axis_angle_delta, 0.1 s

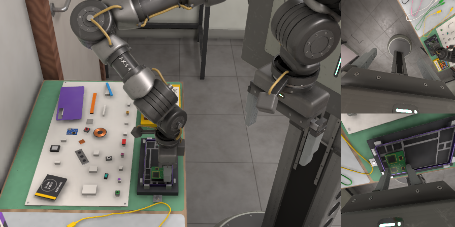R 341 -206 39, 0 0 -100, -64 -77 0, 43. L 368 121 445, 0 0 -100, 0 -100 0, 110. Base. Camera 840 398 957, -48 -57 -67, -77 63 1

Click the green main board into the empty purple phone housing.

right position: -0.1 -0.1 -0.7; gripper: 4.1
left position: 0.0 0.0 0.0
base: 0.0 0.0 0.0
